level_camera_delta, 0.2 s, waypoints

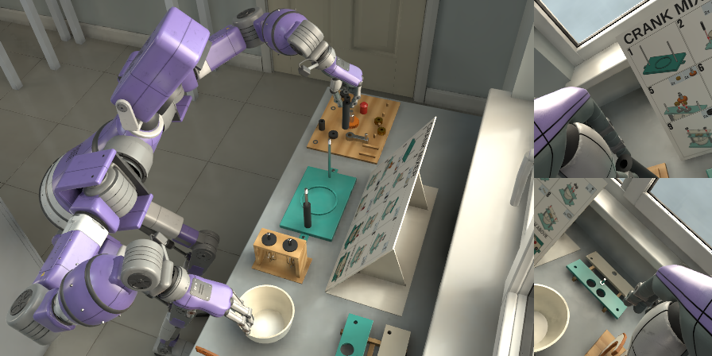R -181 1035 560, 0 100 0, 99 0 -12, 96, tips 15 -12 123, 21 106 124, 4 106 125, -13 107 122. L 127 1051 1179, 1 100 0, -99 1 13, 6, tips 15 -31 124, 16 -59 126, 7 -45 63, -10 -43 56. Base. Camera 1287, -6 75 66, 100 8 0

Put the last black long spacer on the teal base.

R500500500 L475481461500500500494t502485496i503515495m500500500r500500500
